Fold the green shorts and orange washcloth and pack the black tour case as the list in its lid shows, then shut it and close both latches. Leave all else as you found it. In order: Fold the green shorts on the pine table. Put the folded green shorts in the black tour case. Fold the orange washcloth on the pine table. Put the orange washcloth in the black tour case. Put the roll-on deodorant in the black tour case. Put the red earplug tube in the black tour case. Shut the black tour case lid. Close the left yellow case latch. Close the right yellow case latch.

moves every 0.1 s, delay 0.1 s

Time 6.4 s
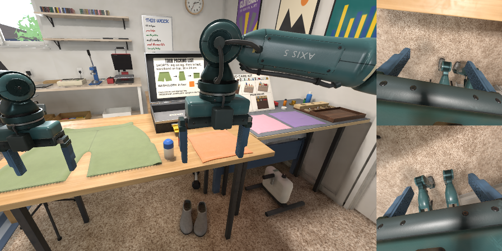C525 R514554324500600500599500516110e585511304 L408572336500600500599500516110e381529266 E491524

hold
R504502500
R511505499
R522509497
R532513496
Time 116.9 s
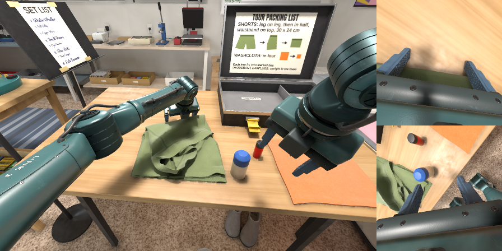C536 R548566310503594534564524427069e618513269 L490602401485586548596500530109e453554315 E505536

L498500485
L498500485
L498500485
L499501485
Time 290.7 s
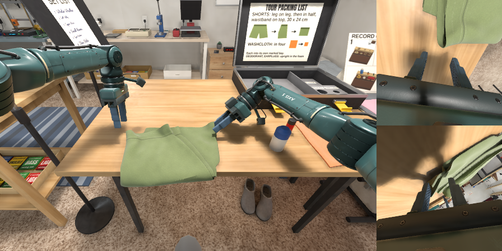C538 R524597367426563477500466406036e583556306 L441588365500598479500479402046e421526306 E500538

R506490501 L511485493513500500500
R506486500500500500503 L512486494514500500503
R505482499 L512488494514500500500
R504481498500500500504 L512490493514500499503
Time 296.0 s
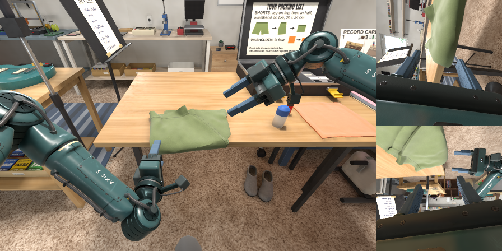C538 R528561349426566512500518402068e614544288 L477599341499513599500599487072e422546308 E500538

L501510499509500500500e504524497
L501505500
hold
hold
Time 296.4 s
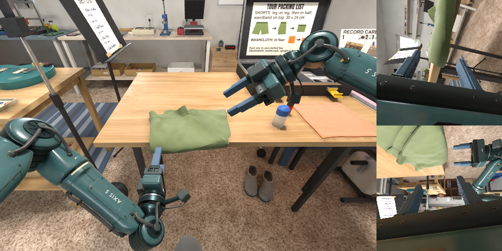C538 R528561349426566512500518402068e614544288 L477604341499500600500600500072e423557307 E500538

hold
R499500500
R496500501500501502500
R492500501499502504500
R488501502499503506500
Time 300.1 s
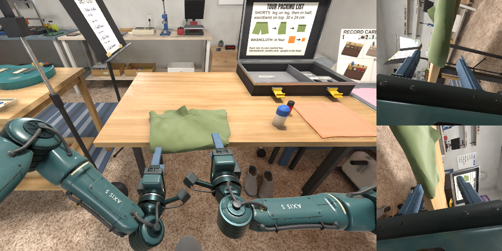C538 R521591340496508600498400508068e598583287 L477604341499500600500600500072e423557307 E500538

R504504497
hold
hold
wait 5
R500504501 L500500501
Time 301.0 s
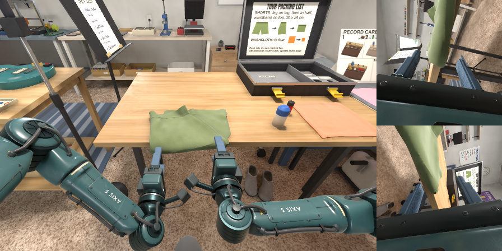C538 R523592339499510599500401510068e598584287 L477604341499500600500600500072e423557307 E500538

R499509501502500500503 L500500502e495503498
R499515502504500500500 L500500505e492506496
R499517503505500500500 L500500507e492506496
R499516505505500500500 L500499508e493504497
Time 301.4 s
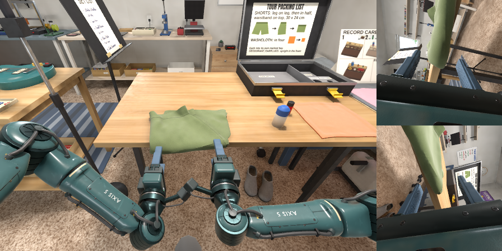C538 R522598340499505600500400505071e597586285 L477604343499500600500600500072e420559306 E500538

R499512506504501500500 L501500508e494502498
R499507508503501500500 L500500509e495504497
R499504509 L500499510e493503497
R500502512 L500499511e493503497
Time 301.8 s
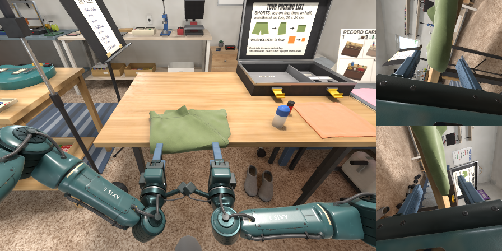C538 R522602343500501600500400501071e595587285 L477604346499500600500600500072e418560305 E500538

R500501516 L500499511e494503497
R500500519 L500500512e495503497
R500500520 L500500513e495503497
R501500517 L500499511e495504497
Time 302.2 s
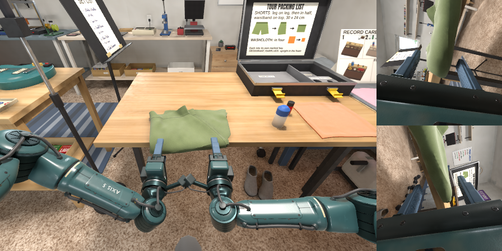C538 R522602350500500600500400500071e594587287 L477604351499500600500600500072e416562304 E500538

R501500512 L500499507e495504497
R500500506
R500500502 L500500501
hold
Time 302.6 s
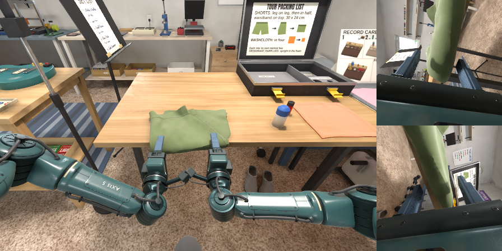C538 R522602354500501600500400501071e594585288 L477603354499500600500600500072e414563303 E500538

hold
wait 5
L500500500505501500500e499509497
L500500500509501499500e499519493
R500499501 L500501499511500499500e499521492
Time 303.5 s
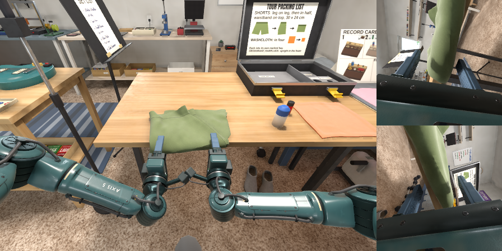C538 R522602354500501600500400501071e594585288 L477603354500496600500600504072e414564302 E500538

R500499502501499501497 L500500499511500500500e500520492
L500500499511500500500e500520491
R500499501 L499500499510500500500e500520490
L500500499510500500500e501519491
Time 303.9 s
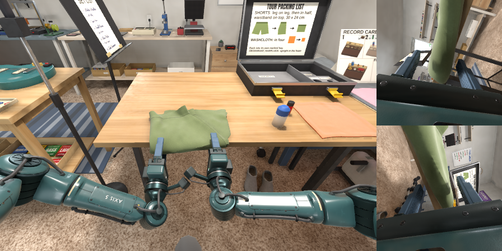C538 R522602355499500600501400500068e594585288 L477603353500480598500598520072e414573298 E500538

R500499501500500500494 L500500499510500500500e501516492
R500499501 L500497498507500500500
R500498500500500500494 L500494497
R500498500 L500492497
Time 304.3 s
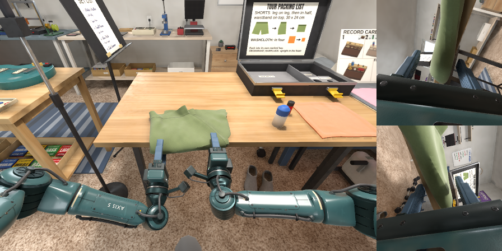C538 R522601355499500600501400500058e594585288 L477603353500468595500595532072e414579295 E500538

R500497500500500500494 L500492497499500500500
R500498500 L500493496497500500500
R500499500500500500495 L500494496496500500500
L500494497495500500500
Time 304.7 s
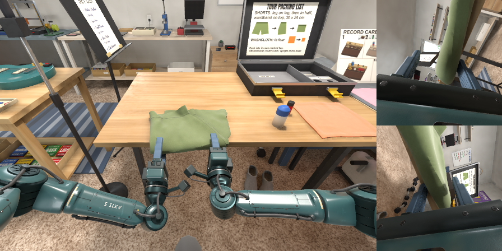C538 R522600355499500600501400500046e594584288 L477599351500471596500596529072e413578295 E500538

R500499500500500500495 L500494497495500500500
L500494497495500500500
R500499500500500500493 L500494498494500500497
R500501500 L500495500493500500500
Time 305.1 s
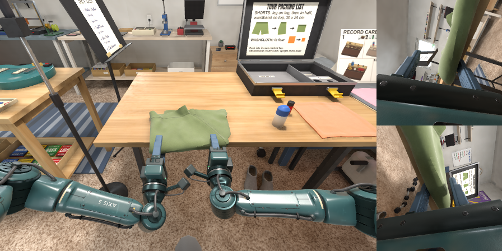C538 R522600355499500600501400500036e594584289 L477597350500479598500598521072e410576295 E500538

R500502500500500500493 L500497501492500500497
R500503500 L500497502492500500500
R500502500500500500494 L500497502492500500500
R500502500 L500498502491500500500
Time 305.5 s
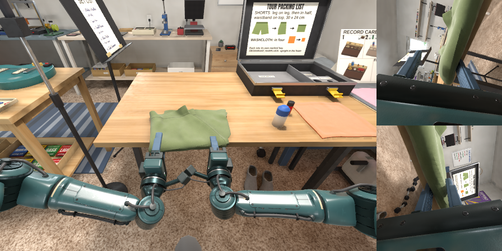C538 R522601355499500600501400500022e594585288 L477595350500490600500600510068e408573295 E500538

R500502500500500500493 L500498502492500500495
R500502500 L500499503495500500500
R500502500500500500495 L500500505498500500496
R500503500 L500501506
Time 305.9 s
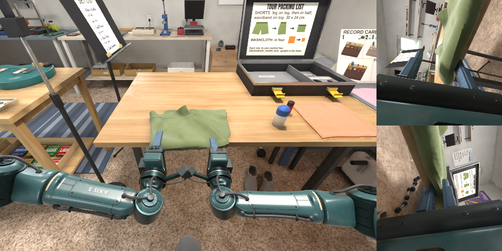C538 R522602355499500600501400500011e594585288 L477595351500500600500600500059e406571295 E500538

R500503500500500500495 L500502506500500500497
R500502500500500500495 L500502506
R500502500 L500502505
L500501503
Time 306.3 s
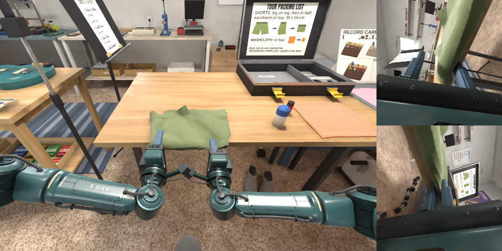C538 R522602355499499600501400499009e594585288 L477595354499500600500600500056e407571296 E500538

R500502500
L500500501
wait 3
L500501500501500500493
L500503500500500500485
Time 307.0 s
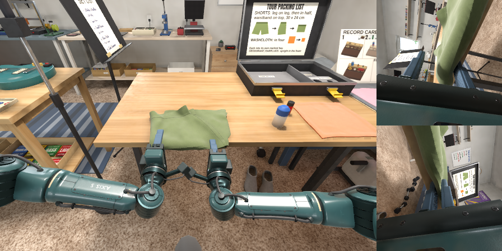C538 R522602355499499600501400499009e594585288 L477595355499500600500600500056e407571296 E500538

L500505500
L500504500500500500491
L500504500
L500504500500500500493e502498502
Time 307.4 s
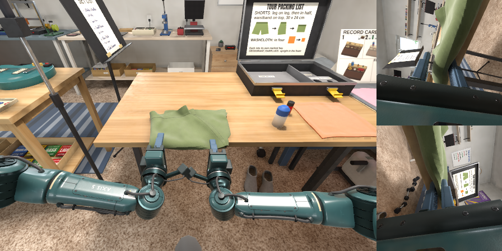C538 R522602355499499600501400499009e594585288 L477597355499500600500600500034e407572296 E500538

L500504500e501498502
L499503501500500500493
L499504501
L500503500500500501490
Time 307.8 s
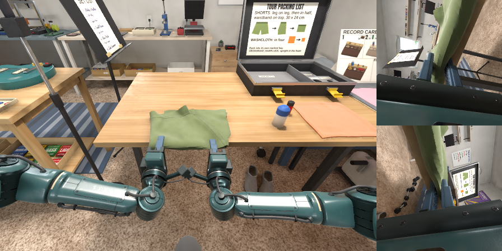C538 R522602355499499600501400499009e594585288 L477598355500500600500600500020e407571296 E500538

L501503500
L500503500500500500494
L500503500500500500494
L500503500500500500500
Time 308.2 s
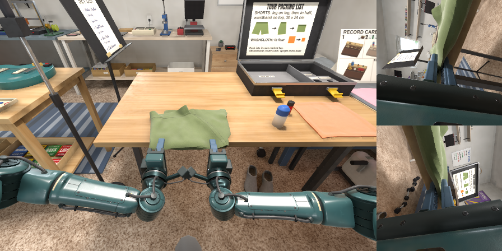C538 R522602355499499600501400499009e594585288 L477600355500500600500600500008e408572296 E500538

hold
hold
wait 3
R500502499 L500500499
R500502497 L500500498
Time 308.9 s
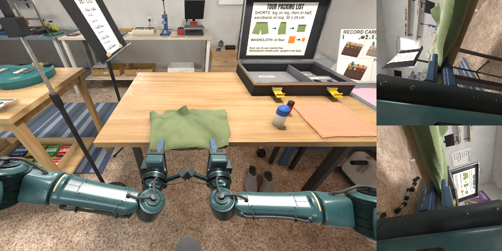C538 R522602355499499600501400499009e594585288 L477600355500500600500600500008e408572296 E500538

R500502495499500499500 L499501496
R501502493 L499501494
R501502493 L500500494
R500502493 L500500494499500499500
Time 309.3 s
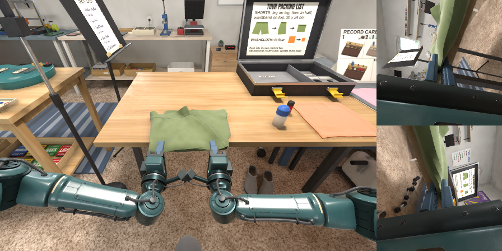C538 R522602353499499600500400499009e594586288 L477601353500500600500600500008e407573295 E500538

R500502494498501500500e500499501 L500501495
R500502495 L500501497
L500500498
hold
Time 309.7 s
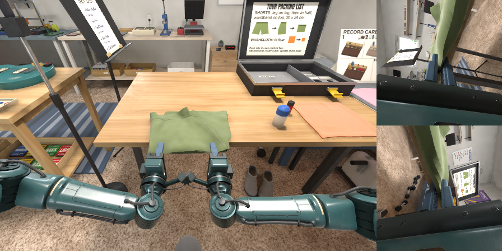C538 R522603351500500600500400500009e594586288 L477601351500500600501600500008e407573295 E500538

hold
hold
L500498501500500500503
L500496501500500500514
L500495500
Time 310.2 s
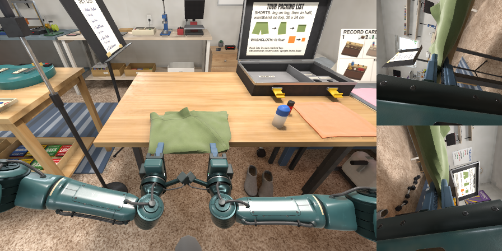C538 R522603351500500600500400500009e594586288 L477600351500500600500600500011e407573295 E500538

L500496500500499500513
L500495500
L500495500501500501513
L500495500
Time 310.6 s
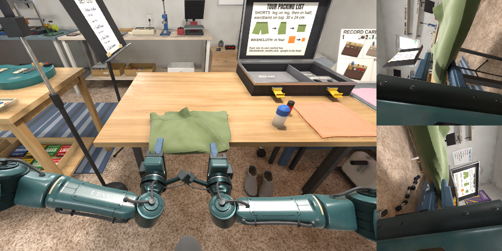C538 R522603351500500600500400500009e594586287 L477598351499500600500600500033e407573295 E500538

L500496499500500500504
L500497492
L499499484e499501499
L499500479e499502498
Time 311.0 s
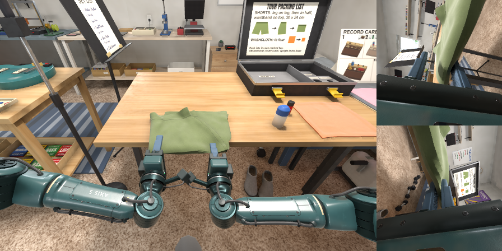C538 R522603351500500600500400500009e594586287 L477597349499500600500600500046e406572295 E500538

L499500479500500500504e499504497
L499501479e500505497
L499500481
L499500488
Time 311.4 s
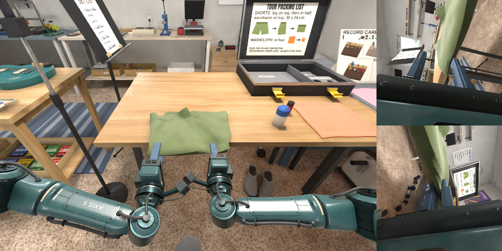C538 R522603351500500600500400500009e594586287 L476597340499500600500600500050e406574294 E500538

hold
hold
hold
hold
hold
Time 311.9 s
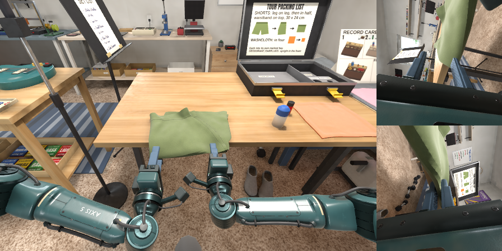C538 R522603351500500600500400500009e594586287 L476597337499500600500600500050e406575293 E500538

L501500500
hold
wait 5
L498495501497500500500
L496488501494500500504
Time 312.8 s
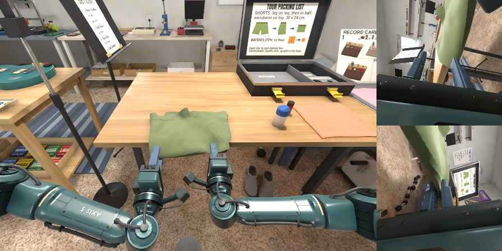C538 R522603351500500600500400500009e594586287 L476597337499500600500600500050e406575293 E500538

L493480501489500500500
L491476501486500501504
L492479501486501502500
L492484501487503504500
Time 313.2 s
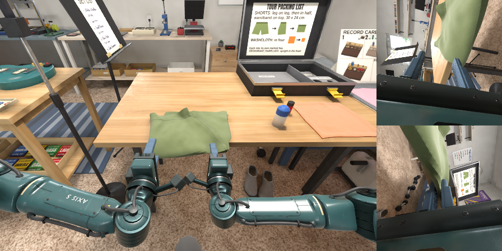C538 R522603351500500600500400500009e594586287 L474589338499515599500599485055e401569293 E500538

L493488502491506507500e483475496
L494491504495509510500
L495493506497510512500
L495493507497510513500
